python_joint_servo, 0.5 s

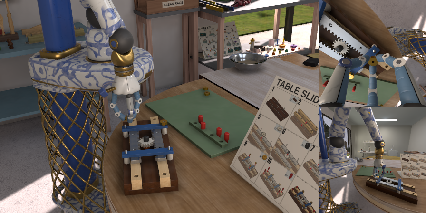R joints 79 37 38 127 -45 31 -140, 314 -259 866, 1 0 -100, -69 72 0, 18, tips 0 -17 146, 16 9 146, -15 9 146. Torso joints 570. Base. Camera 937 -1207 1426, -43 80 -42, 89 45 -4
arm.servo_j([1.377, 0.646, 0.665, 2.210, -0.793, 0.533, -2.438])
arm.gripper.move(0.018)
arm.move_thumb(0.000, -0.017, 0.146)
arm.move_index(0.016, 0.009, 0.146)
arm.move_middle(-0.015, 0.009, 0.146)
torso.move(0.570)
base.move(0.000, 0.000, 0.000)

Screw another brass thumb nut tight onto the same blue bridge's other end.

arm.servo_j([1.385, 0.656, 0.649, 2.198, -0.807, 0.533, -2.450])
arm.gripper.move(0.003)
arm.move_thumb(0.000, -0.007, 0.142)
arm.move_index(0.002, 0.002, 0.139)
arm.move_middle(-0.002, 0.003, 0.140)
